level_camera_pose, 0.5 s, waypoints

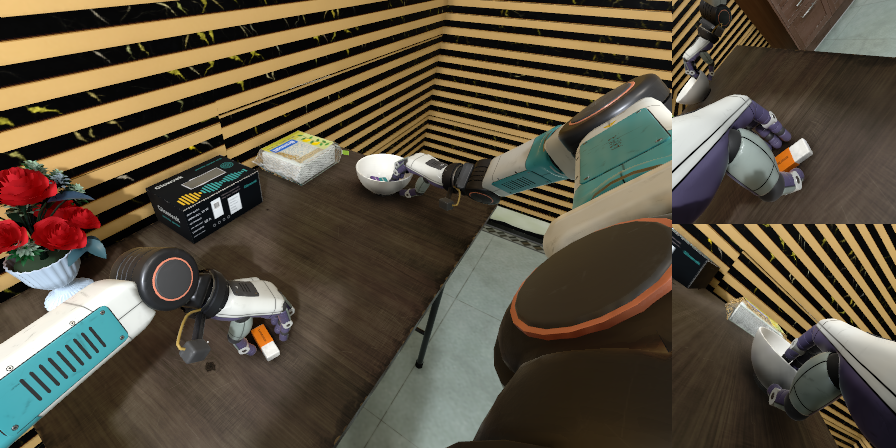R 157 454 730, -40 81 43, -55 -59 59, 21, tips 15 31 121, 21 67 123, 4 67 123, -12 68 119, -27 70 107. L -110 485 319, 0 100 0, -83 0 -56, 37, tips 15 -21 122, 21 -74 123, 4 -74 123, -12 -75 120, -28 -77 107. Camera 502, 0 62 79, 100 0 0
R539613433460581543445441559021t500500500i500500500m500500500r500500500l500500500 L472621330500600500417500444037t500500500i500500500m500500500r500500500l500500500

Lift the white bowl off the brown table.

R539614433460581543444441559000t502520492i500489497m500494498 L472622330500600500417500444038t501501500i500501500
